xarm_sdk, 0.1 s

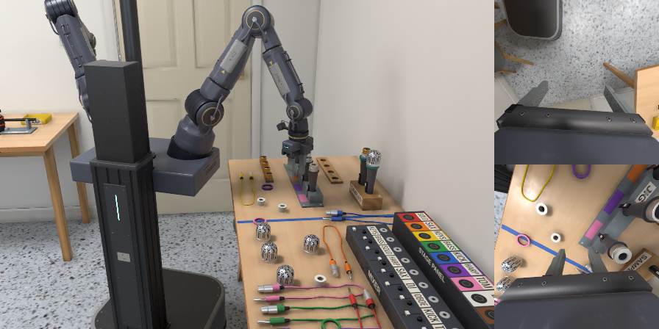R 73 -530 131, 0 0 -100, 85 -53 0, 44. L 337 427 288, 0 0 -100, 0 100 0, 110. Base. Camera -1307 -731 734, 89 24 -38, 27 -96 0
right.set_servo_cartesian([72.6, -530.2, 131.3, 179.8, 0.2, 57.7])
right.set_gripper_position(338)
left.set_servo_cartesian([337.2, 426.9, 287.6, -179.9, -0.1, -180.0])
left.set_gripper_position(850)
base.move(0.0, 0.0, 0.0)

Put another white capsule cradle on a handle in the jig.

right.set_servo_cartesian([42.3, -508.1, 97.7, 179.9, 0.1, 62.7])
left.set_servo_cartesian([336.9, 427.1, 287.6, -179.9, -0.1, -180.0])
base.move(-0.1, 0.0, 0.0)
